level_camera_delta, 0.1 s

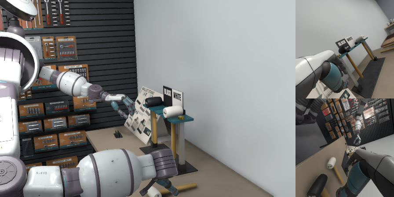R 51 571 1086, 42 79 44, -47 -23 85, 55, tips 22 6 153, 22 109 154, 9 54 93. L -132 490 1788, 54 82 -19, -78 57 26, 20, tips 22 -38 153, 30 -78 155, 6 -78 155. Base. Camera 693, -1 22 98, 100 4 0

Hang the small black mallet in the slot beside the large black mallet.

R496522476496490489500t500500500i500500500m500500500 L500500500500500500499t500500500i500499500 B500500500
